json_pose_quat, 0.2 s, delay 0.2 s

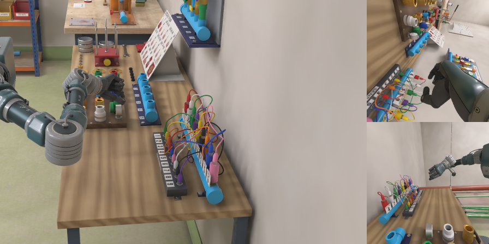R 486 11 220, 87 0 -50, 0 100 1, 13, tips 17 28 106, 17 67 108, 6 44 74, -10 41 65, -21 39 59. Base. Camera 369 -1564 915, 18 88 -44, 98 -18 5
{"arm": {"position": [0.486, 0.011, 0.220], "rotation": [0.501, 0.006, 0.865, 0.005], "gripper": 0.013, "thumb": [0.017, 0.028, 0.106], "index": [0.017, 0.067, 0.108], "middle": [0.006, 0.044, 0.074], "ring": [-0.010, 0.041, 0.065], "little": [-0.021, 0.039, 0.059]}, "base": [0.000, 0.000, 0.000]}

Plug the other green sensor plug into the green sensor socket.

{"arm": {"position": [0.481, 0.011, 0.220], "rotation": [0.499, 0.006, 0.866, 0.004], "gripper": 0.012, "thumb": [0.017, 0.027, 0.107]}}
